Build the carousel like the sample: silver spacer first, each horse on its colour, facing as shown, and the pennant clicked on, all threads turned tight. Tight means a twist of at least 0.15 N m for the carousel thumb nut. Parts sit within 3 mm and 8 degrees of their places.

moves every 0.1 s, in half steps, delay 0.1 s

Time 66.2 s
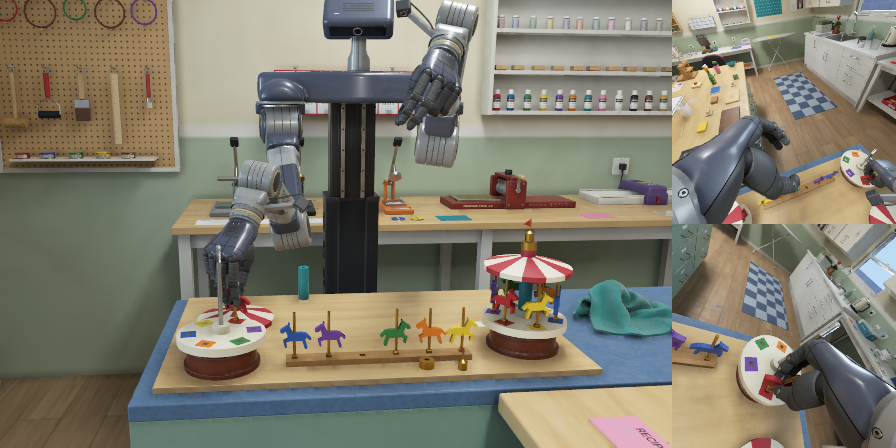C512 R455585505495600494466492406002t515538624i524555625m506556625r490543556l478542550e475575600 L530505504450587495491500600047t515484625i524422625m507422625r490459566l479461560e557522581

R504498502500504500500
R506498501500510500500
R508498499500516500500
R510498499500520500500
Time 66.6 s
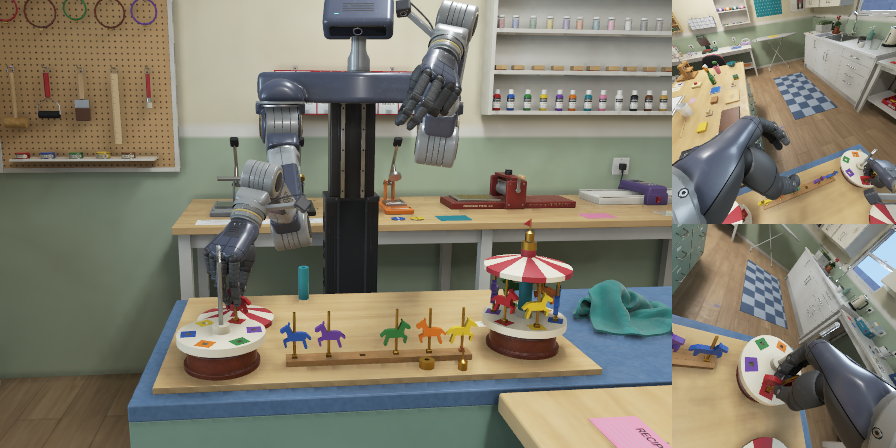C512 R456585505495600494462493408002t515538624i524555625m506556625r490543556l478542550e475574600 L530505504450587495491500600047t515484625i524422625m507422625r490459566l479461560e557522581

R514498497500524500500
R514498495500528500500
R516498495500532500500
R513498493500534500500
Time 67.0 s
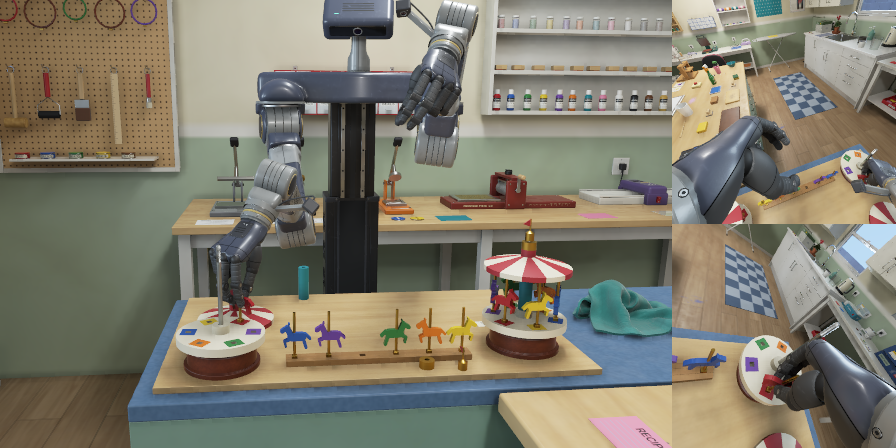C512 R458585504494600495446493416002t515538624i524555625m506556625r490543556l478542550e478572598 L530505504450587495491500600047t515484625i524422625m507422625r490459566l479461560e557522581

R513498493500534500500
R513498493500534500500
R513498491498534500500
R511498489500532502500
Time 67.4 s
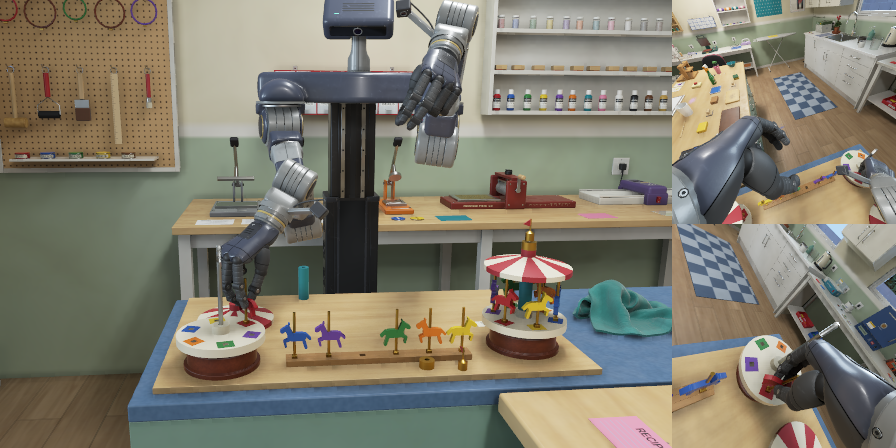C512 R461585502493600497426493433002t515538624i524555625m506556625r490543556l478542550e482567593 L530505504450587495491500600047t515484625i524422625m507422625r490459566l479461560e557522581

R509498491500530500500
R507498493500526500500
R505500493500520500500
R504500496500516500500
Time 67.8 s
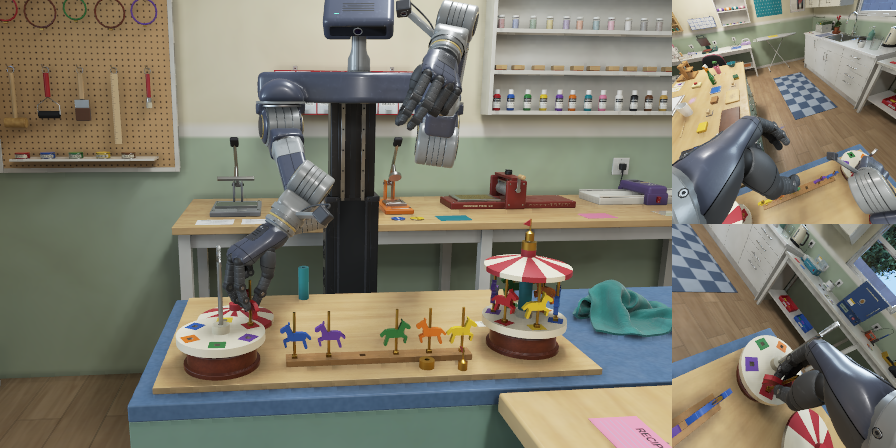C512 R463585499492600499413493451002t515538624i524555625m506556625r490543556l478542550e484561588 L530505504450587495491500600047t515484625i524422625m507422625r490459566l479461560e557522581

R502500500
hold
hold
Rt503515495i498492497m500494497
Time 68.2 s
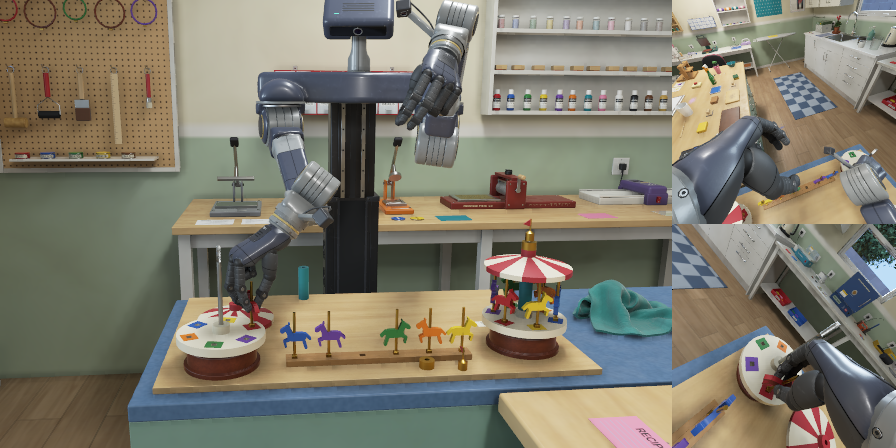C512 R464585498492600500410493458002t515537624i524555625m506556625r490543556l478542550e485558586 L530505504450587495491500600047t515484625i524422625m507422625r490459566l479461560e557522581

Rt501505499i499497499m500498499
Rt500499500i500501500m500501500
Rt500498500i500502500m500502500
Rt500497500i500503500m500503500
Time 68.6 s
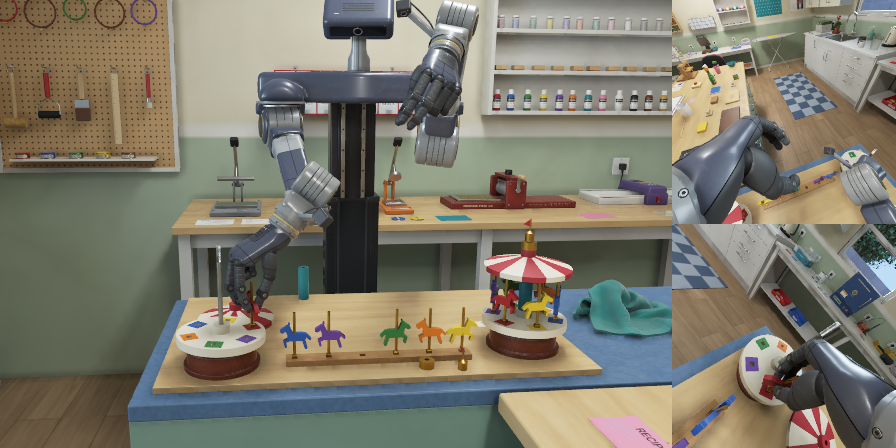C512 R464585498492600500410493458006t515536625i524556626m506557625r490543556l478542550e485558586 L530505504450587495491500600047t515484625i524422625m507422625r490459566l479461560e557522581

Rt500496500i500504500m500504500
Rt500493500i500508500m500507500r500498504l500498504
Rt500495500i500507500r500499503l501497504
Rr500498506l500499504
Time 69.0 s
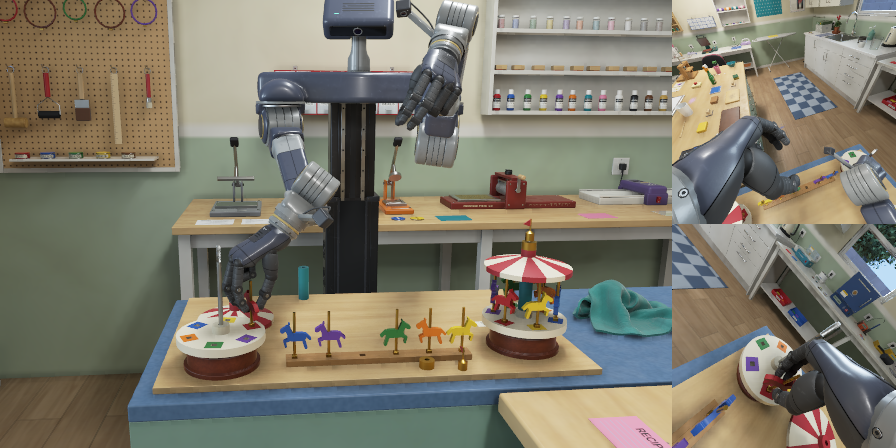C512 R464585498492600500410493458018t515530625i524562625m506563625r490541558l478541553e485558586 L530505504450587495491500600047t515484625i524422625m507422625r490459566l479461560e557522581

Rr500499504l500500502
Rl500500502
Rr500500502
R500496502r500500502l501500502
R500486502r500500502
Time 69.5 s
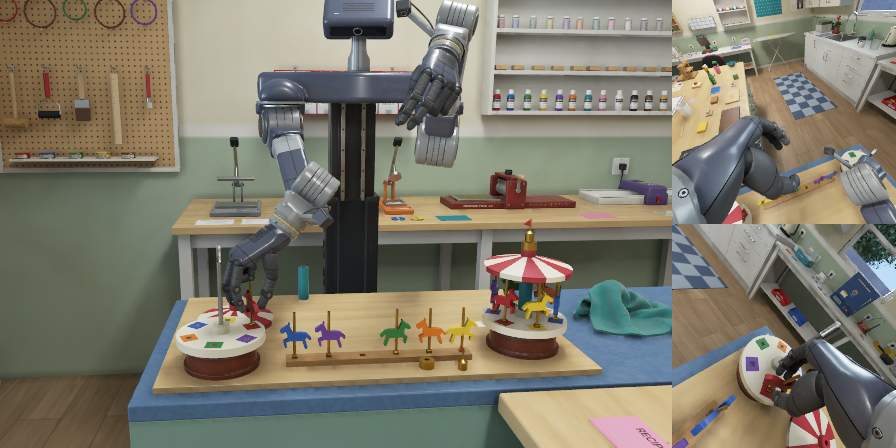C512 R464585498492600500410493458022t515528625i524565625m506565625r490540563l478540556e485558586 L530505504450587495491500600047t515484625i524422625m507422625r490459566l479461560e557522581

R502476500r500500502l500500502
R507472493498494498500r500500502l500500502
R513474485498488496500
R522472476498482496500
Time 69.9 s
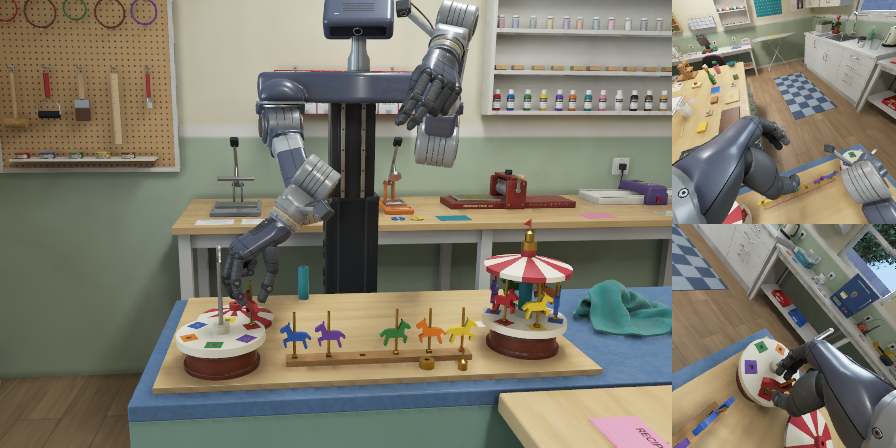C512 R464581497493600499410493456022t515528625i524565625m506565625r490540565l478540559e485556585 L530505504450587495491500600047t515484625i524422625m507422625r490459566l479461560e557522581

R532474473497476494500l501499501
R540480480495472494500
R547488492495470492500
R556494501495468492500
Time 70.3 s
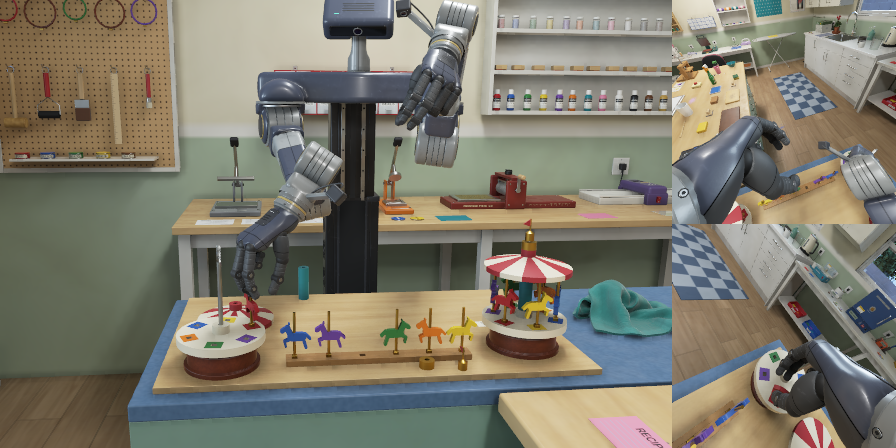C512 R471576491497600496419495442022t515528625i524565625m506565625r490540566l479539560e486553584 L530505504450587495491500600047t515484625i524422625m507422625r490459566l479461560e557522581

R561500506497468492500
R563504508497466492500e520516518
R563504510495464490500
R563502510495466490500
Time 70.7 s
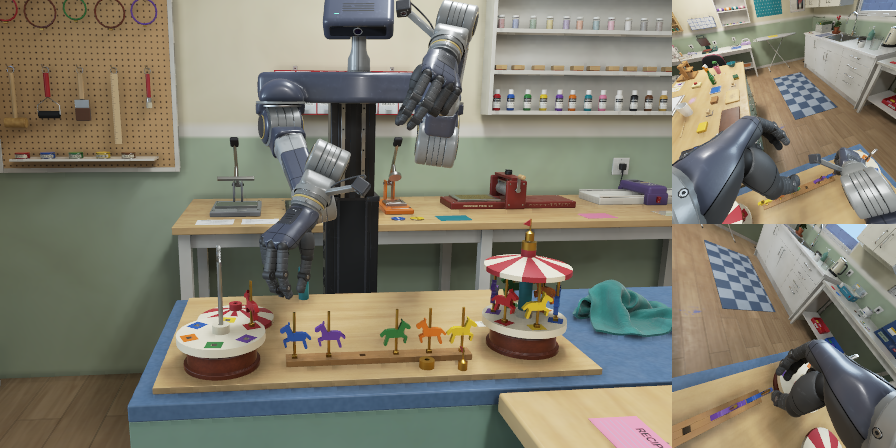C512 R484576491504600494436498423022t515528625i524565625m506565625r490540566l479539560e490557587 L530505504450587495491500600047t515484625i524422625m507422625r490459566l479461560e557522581

R561502508495466492500
R563502508495466492500
R561502510497466490500
R563502510497464490500
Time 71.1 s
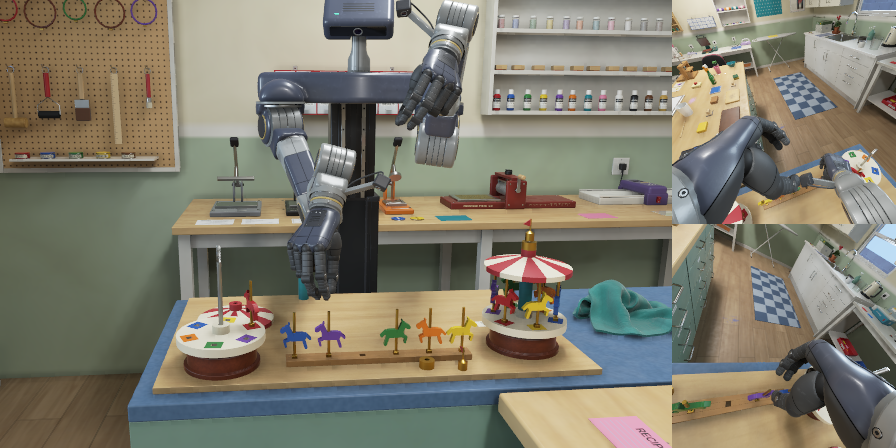C512 R499577493512599493458498409022t515528625i524565625m506565625r490540566l479539560e492561591 L530505504450587495491500600047t515484625i524422625m507422625r490459566l479461560e557522581

R563504508495464492500
R561508508495466492500
R559512509495466490500
R555524507497466490500
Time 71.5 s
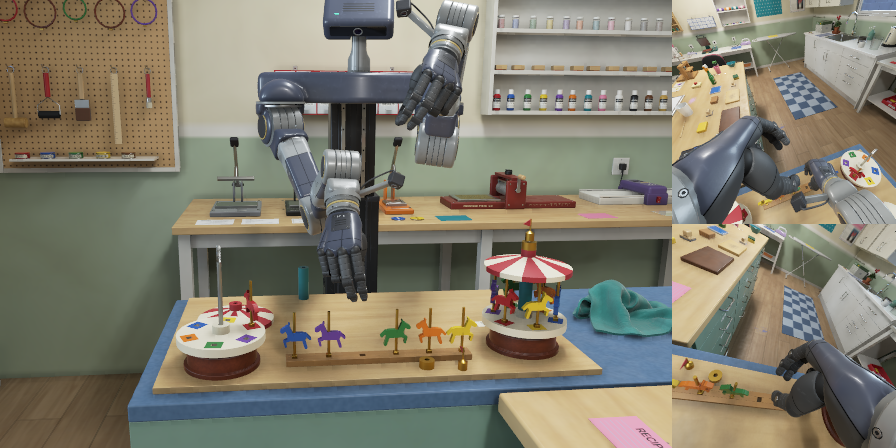C512 R513578494520598494484498401022t515528625i524565625m506565625r490540566l479539560e493562593 L530505504450587495491500600047t515484625i524422625m507422625r490459566l479461560e557522581

R549534506497470492500
R537534505497476494500
R527530506498482496500
R514530505498490496500
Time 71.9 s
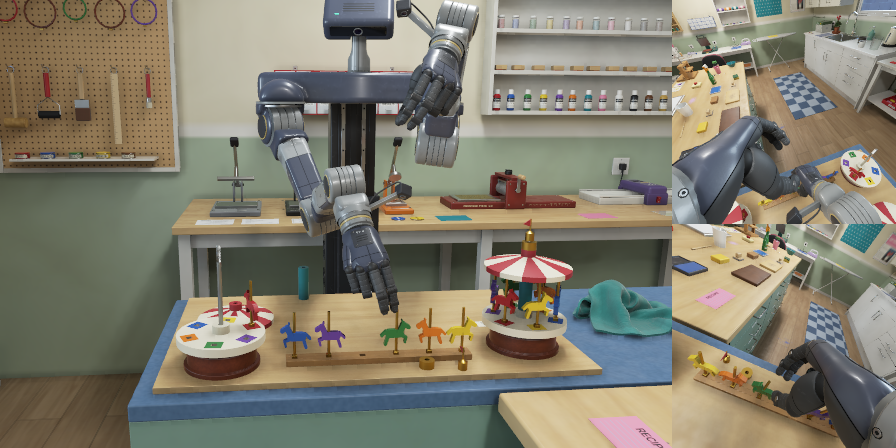C512 R524585495526596498507496400022t515528625i524565625m506565625r490540566l479539560e493564595 L530505504450587495491500600047t515484625i524422625m507422625r490459566l479461560e557522581

R506530503498496498500
R502518504
hold
R500498502
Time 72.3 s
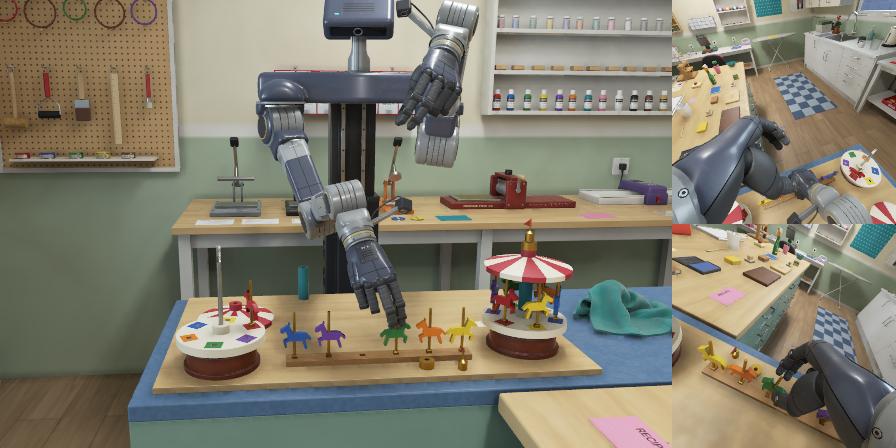C512 R526591496528596498511495401022t515528625i524565625m506565625r490540566l479539560e493566596 L530505504450587495491500600047t515484625i524422625m507422625r490459566l479461560e557522581

hold
R498500502
R498512502
R498524502
R498526502500500498500
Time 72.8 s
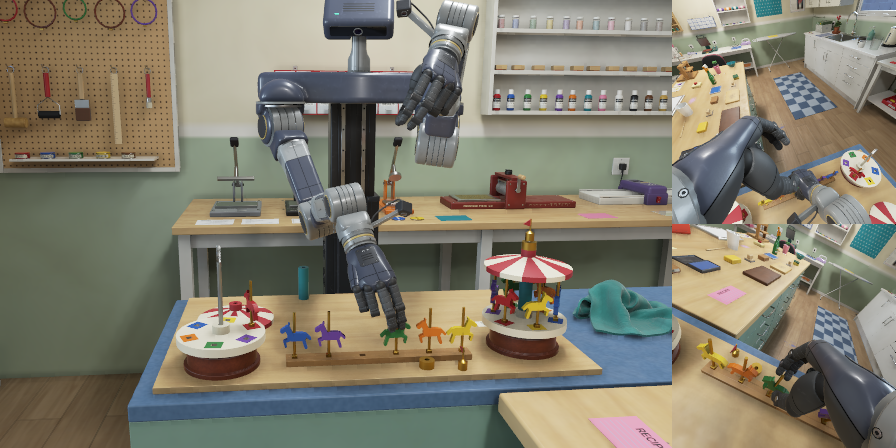C512 R526593496528596498511495401022t515528625i524565625m506565625r490540566l479539560e492566596 L530505504450587495491500600047t515484625i524422625m507422625r490459566l479461560e557522581

R498522502
R500512502
R500502502
hold
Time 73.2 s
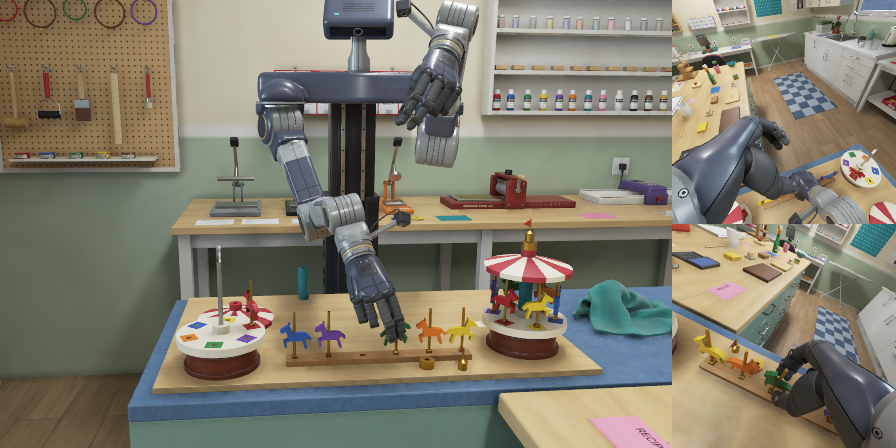C512 R526597496528596498511495401022t515528625i524565625m506565625r490540566l479539560e492567597 L530505504450587495491500600047t515484625i524422625m507422625r490459566l479461560e557522581

hold
Rt500506500i500495500m500495500
hold
Rt500506500i500495500m500495500
Rt500505500i500494500m500495500
Rt500505500i500495500m500495500
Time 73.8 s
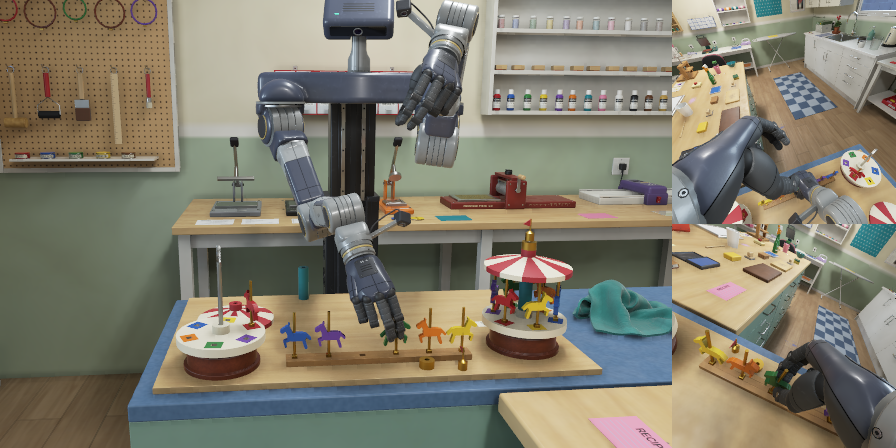C512 R526597496528596498511495401010t515535625i524560626m506560625r490540566l479539560e492567597 L530505504450587495491500600047t515484625i524422625m507422625r490459566l479461560e557522581

Rt500505500i500494500m500495500
Rt500502499i500498499m500499499
Rt501509497i499496498m500497498r500500499l500500499
Rt502517493i498493497m499493496r500500497l500500497
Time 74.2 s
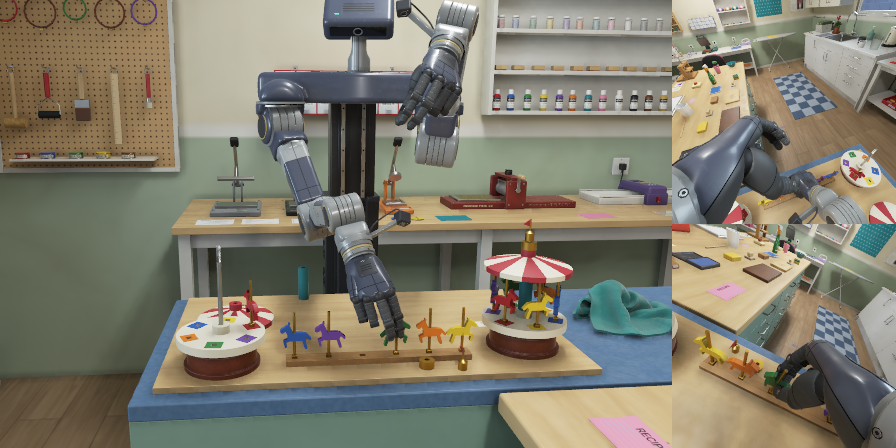C512 R526597496528596498511495401005t515536625i524556626m506557625r490540566l479539560e492567597 L530505504450587495491500600047t515484625i524422625m507422625r490459566l479461560e557522581

Rt503522491i498490496m499490495l501500497
R500494502t503520492r500500497
R500486502r500500497l501501497
R498476502i497490496
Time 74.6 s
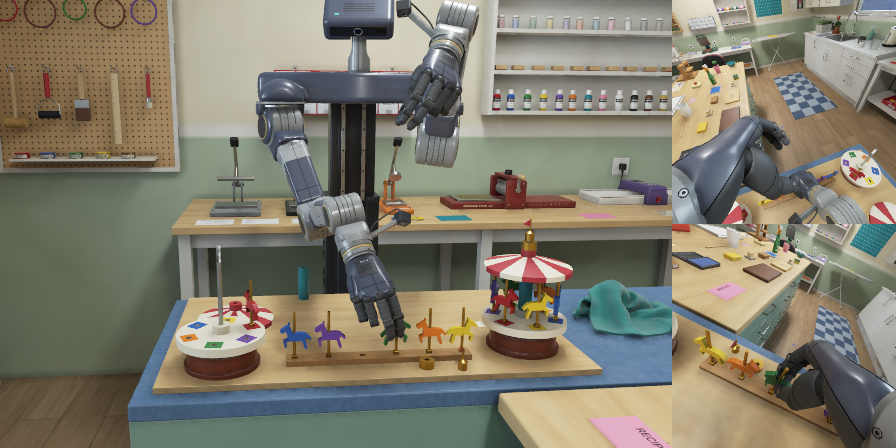C512 R526596495528596498511495401002t515538624i524556625m506556625r490540563l479539557e492567597 L530505504450587495491500600047t515484625i524422625m507422625r490459566l479461560e557522581

R498472504r500500497l500500498
R494464501r500500497l500500498
R487452495
R477436488
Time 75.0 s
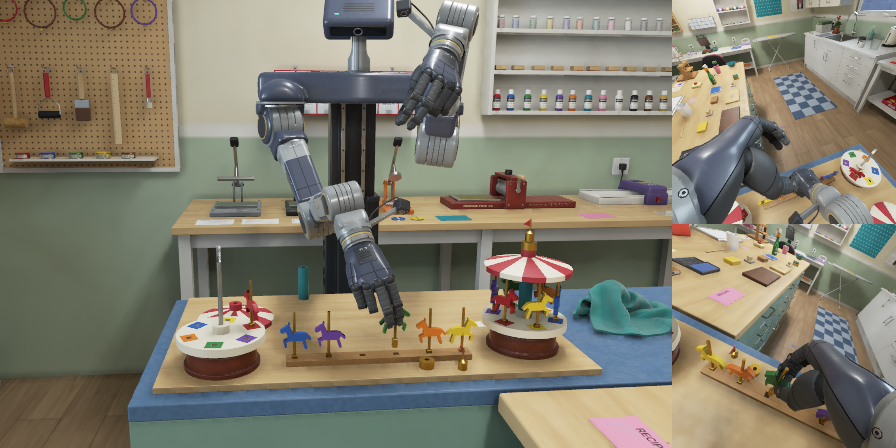C512 R525590495528596498511495401002t515538624i523556625m506556625r490540559l479540553e492566596 L530505504450587495491500600047t515484625i524422625m507422625r490459566l479461560e557522581

R468426485t502519493r500501498l500501498
R456430482500502500500
R446446481
R432464480500504500500r499501499l500501499
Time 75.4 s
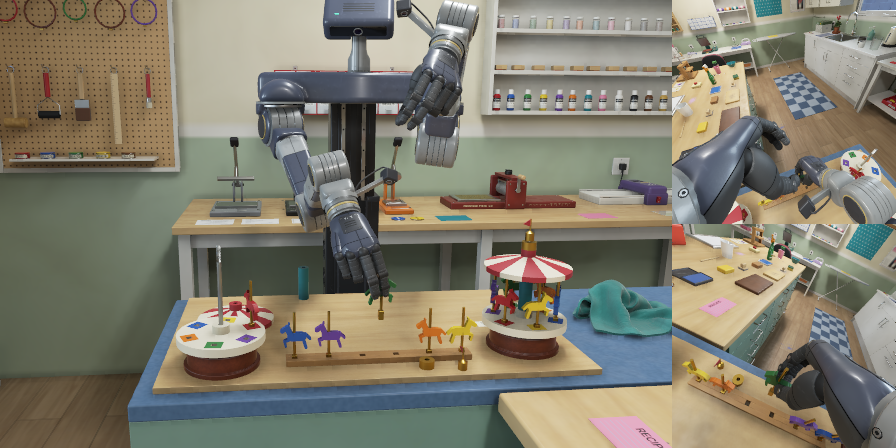C512 R517575491528596498510494401002t514538624i523556625m506556625r490541557l479541551e491560590 L530505504450587495491500600047t515484625i524422625m507422625r490459566l479461560e557522581

R418482478500506500500
R407494474500506500500e470480475
R401496471500506500500r500502499
R399496471500506500500
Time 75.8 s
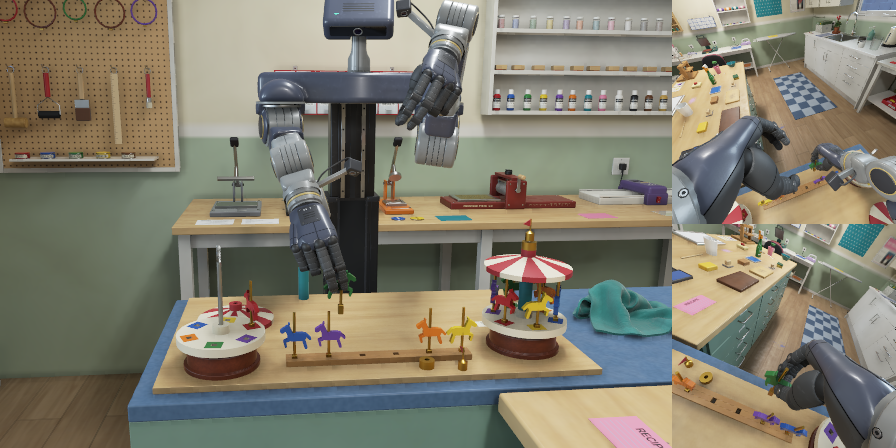C512 R499572485528596497507495400002t514538624i523556625m506556625r490541556l478542551e485556585 L530505504450587495491500600047t515484625i524422625m507422625r490459566l479461560e557522581

R399496473500506500500
R399496473498506500500
R401496473498506500500
R405496473500506500500
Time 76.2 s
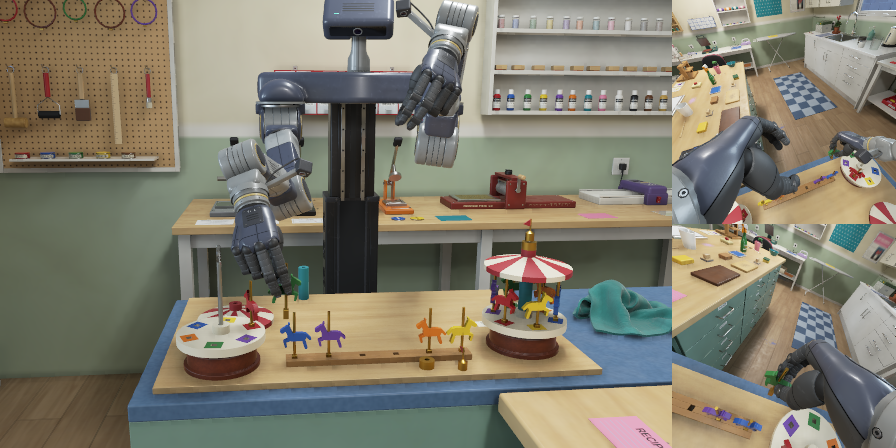C512 R476572478528596495502495400002t514538624i523556625m506556625r490543556l478542551e475551579 L530505504450587495491500600047t515484625i524422625m507422625r490459566l479461560e557522581

R411496476500506500500
R422500485498506500500
R440508500
R453518514
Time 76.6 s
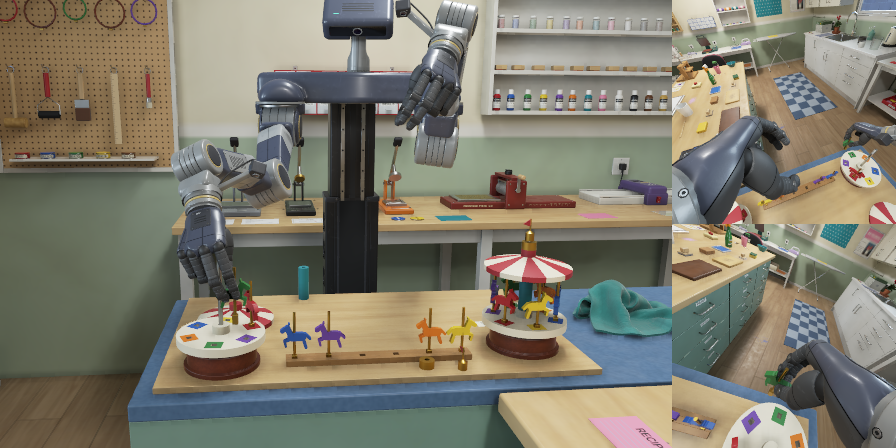C512 R457572473529596494498495400002t514538624i523556625m506556625r490543556l478542551e464543575 L530505504450587495491500600047t515484625i524422625m507422625r490459566l479461560e557522581

R460528524500502502500
R472532525
R488532517
R495524511
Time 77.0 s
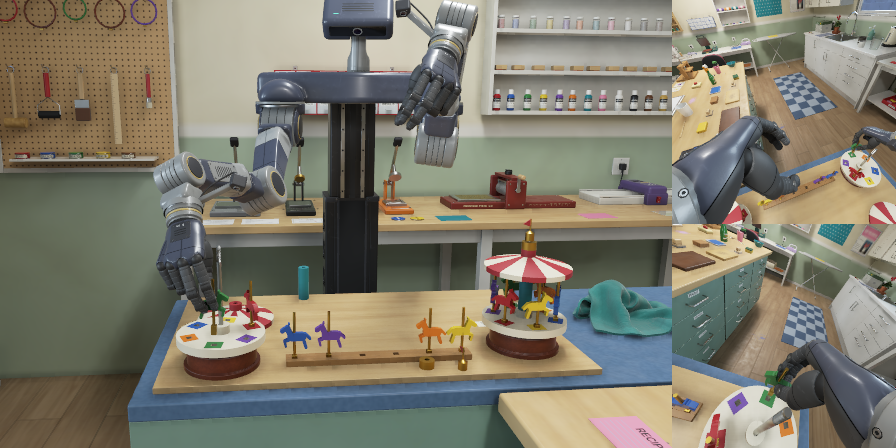C512 R450577477528596494497495400002t514538624i523556625m506556625r490543556l478542551e460547577 L530505504450587495491500600047t515484625i524422625m507422625r490459566l479461560e557522581

hold
R502500502
hold
hold
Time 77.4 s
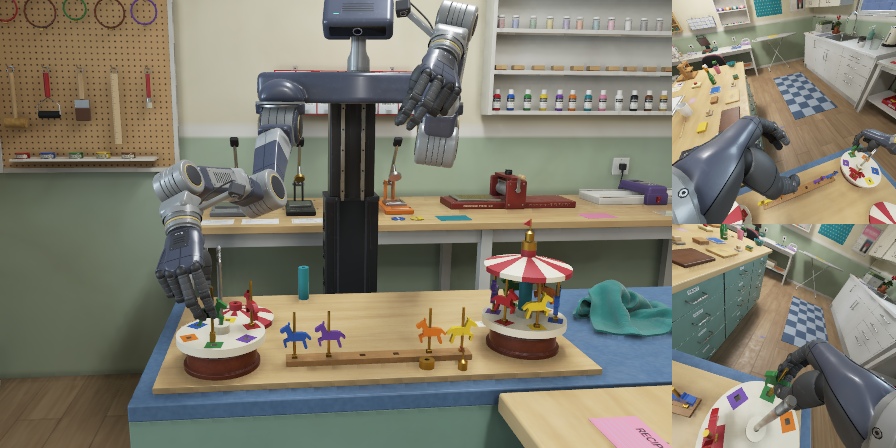C512 R449581478528596494497495400002t514538624i523556625m506556625r490543556l478542551e460549578 L530505504450587495491500600047t515484625i524422625m507422625r490459566l479461560e557522581

R500496504
hold
R503500506498504498500
R505502508496510496500
R505504506
R502502504498502500500
